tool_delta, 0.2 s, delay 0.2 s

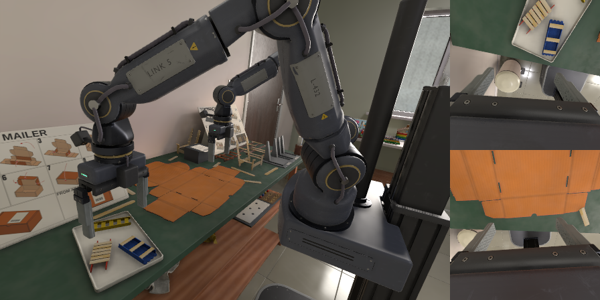R 3 280 814, 0 100 0, 47 0 88, 110. L -192 278 388, 0 100 0, 47 0 88, 110. Base. Camera 461, 3 30 95, 100 -9 0

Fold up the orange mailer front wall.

R487577538497503441500 L494560515500500523460 B500500500
